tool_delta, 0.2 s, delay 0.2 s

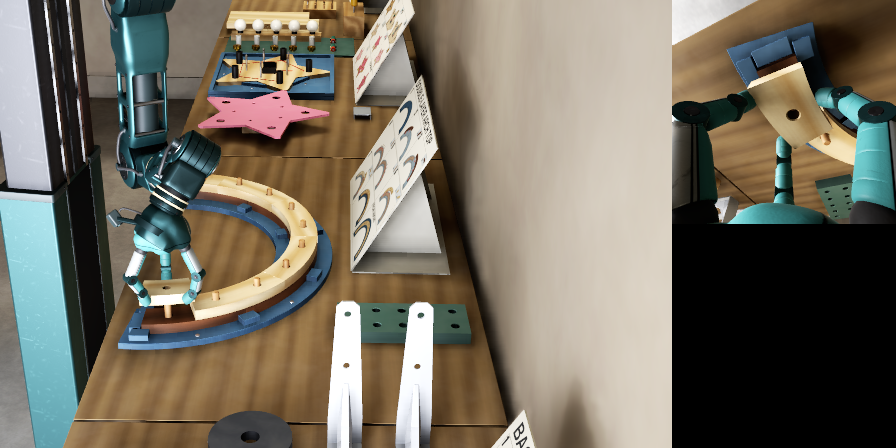R -271 852 1424, 0 100 0, 78 0 63, 64, tips 0 -39 152, 38 22 152, -33 19 152. Base. Camera 1788, 1 45 89, 100 -2 0

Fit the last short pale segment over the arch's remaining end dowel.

R499498504500500500485t501504499i490489497m506503499 B500500500
